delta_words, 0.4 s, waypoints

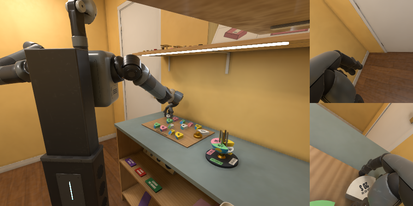R 125 465 1308, 0 100 -7, -49 6 87, 87, tips 17 21 123, 28 96 125, 6 153 101, -17 98 121. L -756 87 1134, 1 100 0, -6 0 -100, 96, tips 17 13 122, 29 -106 123, 6 -107 125, -18 -107 121. Base. Camera 495, 0 25 97, 100 1 0

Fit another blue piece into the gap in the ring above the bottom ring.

R right 0 close 14t500511500i499493500m500500500r501491500 L right 0 B500500500
